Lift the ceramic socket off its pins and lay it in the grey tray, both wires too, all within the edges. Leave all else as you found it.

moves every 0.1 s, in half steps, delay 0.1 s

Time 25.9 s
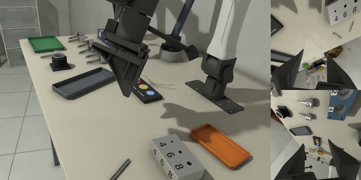C531 R487551459499589455575530558075 L501557352469593482482476405075

hold
L496500512500498503500
L488498531499496509500
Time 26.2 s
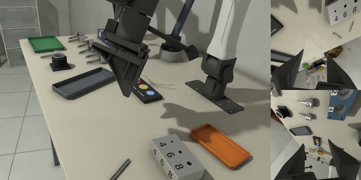C531 R487551459499589455575530558075 L501557352469593482482476405075

L482496556498492516500
L479492578498490520500
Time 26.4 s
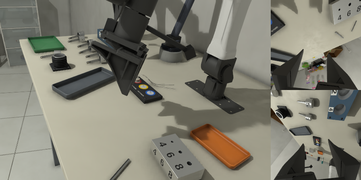C531 R487551459499589455575530558075 L500557356466592482485475404075

L481490589499488526500
L485490594502486528496
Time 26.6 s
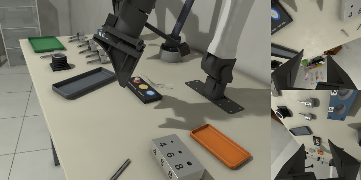C531 R487551459499589455575530558075 L497556367459589480491474404075

L494494596505486531500
L501496599507486532495
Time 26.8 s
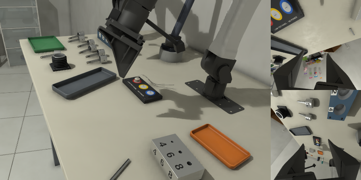C531 R486551459499589455575530558075 L496556376451585480498476403071

L512500597509488533500
L520504590511488532494
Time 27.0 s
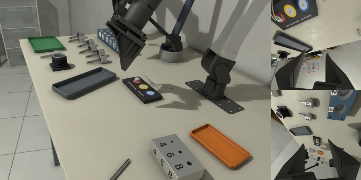C531 R487551459499589455575530558075 L496556384445581480503478403066

L527512580514490532500
L531520574516490533496
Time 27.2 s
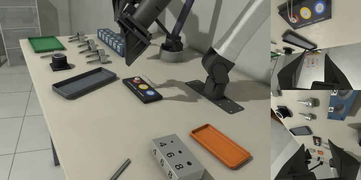C531 R487551459499589455575530558075 L499556393438576481509483402060

L534532563515492530500
L534546556516494526500
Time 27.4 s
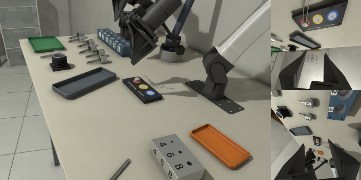C531 R487551459499589455575530558075 L502558400430570483513489401056

L528552540514496522500
L522552525511496515500
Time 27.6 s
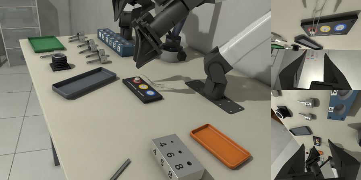C531 R487551459499589455575530558075 L505563405425565486515496401056

L511544512
L505540506
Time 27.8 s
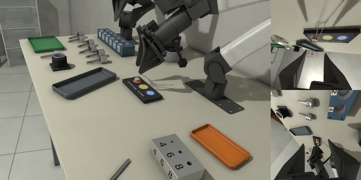C531 R487551459499589455575530558075 L507568407423563487516499401056

L502528504
L502516501
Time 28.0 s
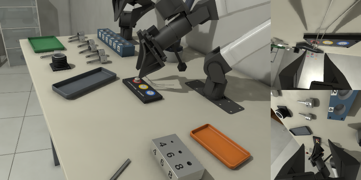C531 R487551459499589455575530558075 L508571407422562487516500401056

hold
hold
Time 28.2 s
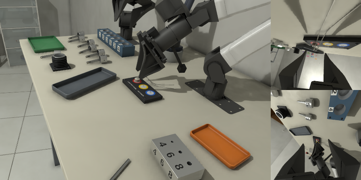C531 R486551459499589455575530558075 L507571407422562487516500401056

L502508501500500500492
L497516505499498502500
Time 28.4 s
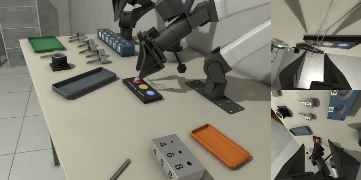C531 R487551459499589455575530558075 L507572408422562488516500401054

L493524507500498503486
L493526507500498503500
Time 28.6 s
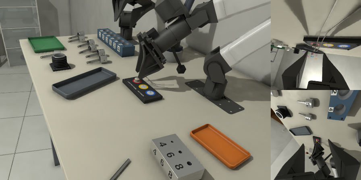C531 R487551459499589455575530558075 L507573408422561487516500401037

L493522503500498503497
L496520502500500503500
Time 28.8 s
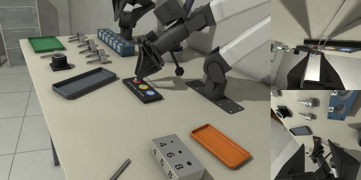C531 R487551459499589455575530558075 L506575409421560487517500401031

L499518502
L499514502500502500500
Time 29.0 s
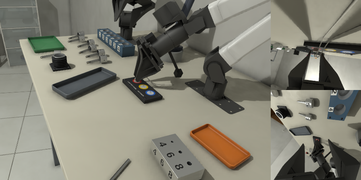C531 R487551459499589455575530558075 L506576409421560487517501401031

L500508500
L502506501
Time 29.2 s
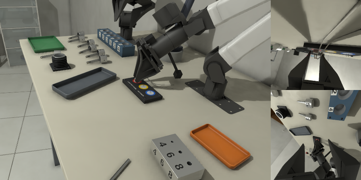C531 R487551459499589455575530558075 L505577409421560487516501401031

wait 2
L503506500498500499492
hold
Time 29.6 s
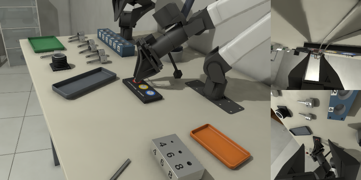C531 R487551459499589455575530558075 L505577409421560488516501401031

L501506498498500499492
hold
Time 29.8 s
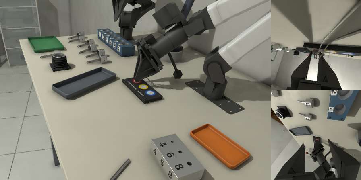C531 R487551459499589455575530558075 L505577409421560488516501401017

L504506498498500499493
hold
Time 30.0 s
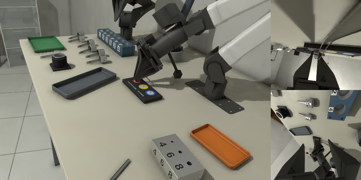C531 R487551459499589455575530558075 L505577409421560488516501401016

L502506497498500499493
hold
L501500498
L500490500500500500500
L499482502
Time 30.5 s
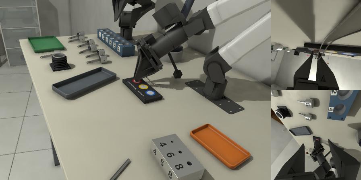C531 R487551459499589455575530558075 L505577409421560488516501401016

L497476500
L497472500500500503500
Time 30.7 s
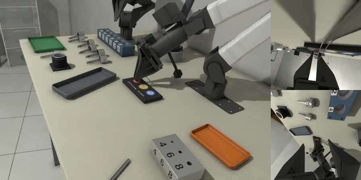C531 R487551459499589455575530558075 L505576409421560488516501401016

L499466502
L496460499
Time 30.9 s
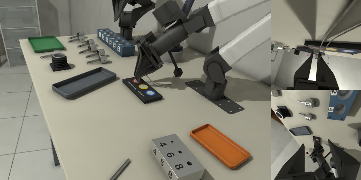C531 R487551459499589455575530558075 L505574409421559488516501401016

L491452499
L479446492498494499500
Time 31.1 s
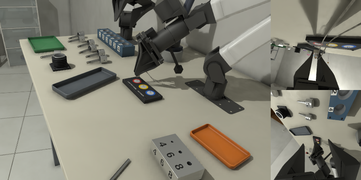C531 R487551459499589455575530558075 L505570409420559488516501401016

L458446480500480497500
L444458472500468497500
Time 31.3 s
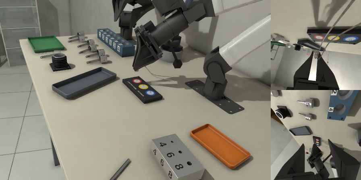C531 R487551459499589455575530558075 L503566408421559486519501402016

L440472470500462497500
L442482471500460497500
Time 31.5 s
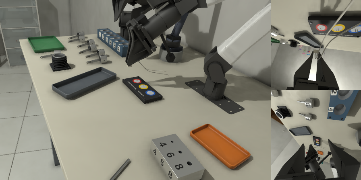C531 R487551459499589455575530558075 L497563406423560477529501404016

L442488471501460496500
L444492475501462498500
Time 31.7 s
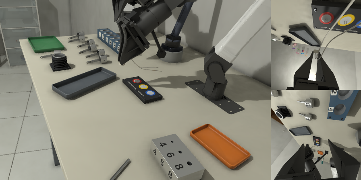C531 R486551459499589455575530558075 L491561403428561468541501409016

L445494474501462498500
L448496476500462497500
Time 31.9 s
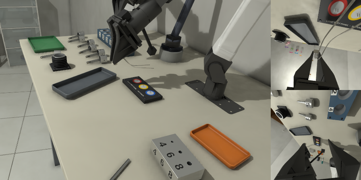C531 R487551459499589455575530558075 L486561401432562460552501414016

L447498475500460497500
L448500476501462498500
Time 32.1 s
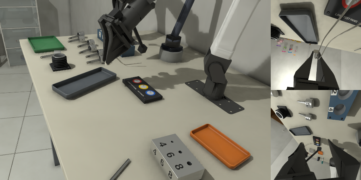C531 R487551459499589455575530558075 L479561399440563450564501423016

L448502473501462498500
L445506471501462498500
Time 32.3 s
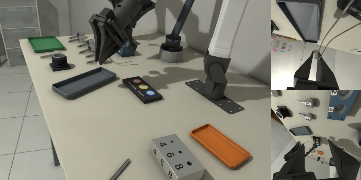C531 R487551459499589455575530558075 L476561397445563446571501429016

L439510472500462497500
L438514471500466497500
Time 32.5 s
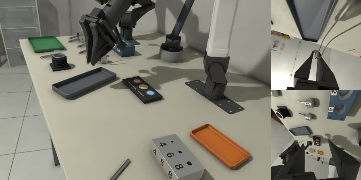C531 R487551459499589455575530558075 L470562395452564440579501439016

L438518471500474497500
L442522474501482498500
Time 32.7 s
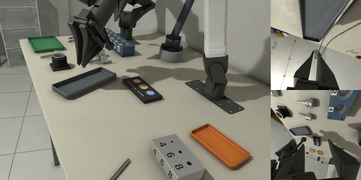C531 R487551459499589455575530558075 L464563393459565436585501447016

L451522483502492501500
L465516490502498501500
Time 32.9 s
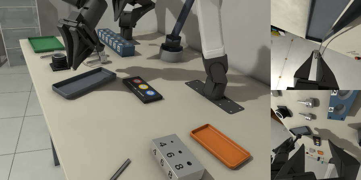C531 R487551459499589455575530558075 L458565391462565434587502451016

hold
L487506498
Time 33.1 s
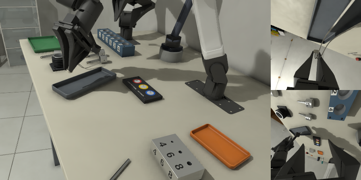C531 R487551459499589455575530558075 L456566390462565434587502451016

L491504499
hold
hold
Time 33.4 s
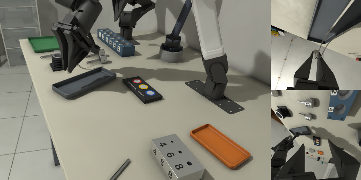C531 R487551459499589455575530558075 L456566390462565434587502451016

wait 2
L494508498
L501530498504500498500
L510556497507498497500
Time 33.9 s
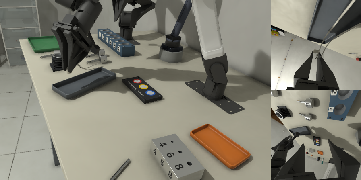C531 R487551459499589455575530558075 L456566390461565434587502451016

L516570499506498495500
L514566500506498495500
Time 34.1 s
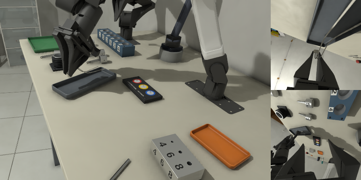C531 R487551459499589455575530558075 L457572390462567436587503451016

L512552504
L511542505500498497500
